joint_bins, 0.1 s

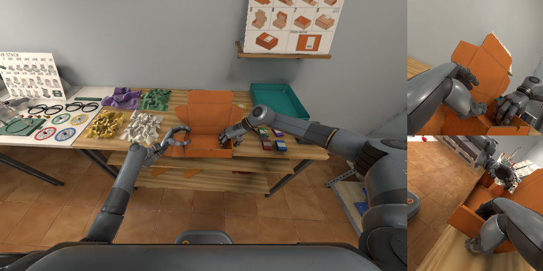R joints 53 59 -72 78 -60 53 102, 540 -137 829, 0 0 -100, 3 100 0, 46, tips 17 20 124, 27 82 125, 6 82 125, -16 81 121. L joints 1 16 -4 96 114 -46 -26, 550 76 887, 7 -99 -13, -91 -1 -42, 44, tips 21 -20 123, 27 -80 125, 6 -81 124, -16 -82 121. Torso joints 647. Base. Head 0 50. Camera 125 0 1398, 64 0 -77, 0 -100 0

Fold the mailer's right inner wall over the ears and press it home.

127 128 128 127 128 128 127 114 128 128 128 128 128 128 128 128 128 128 128 128 128 128 128 128 128 128 128 133 128 128 128 128 128 128 128 128 128 128 128 128 128 128 128 128 128 128
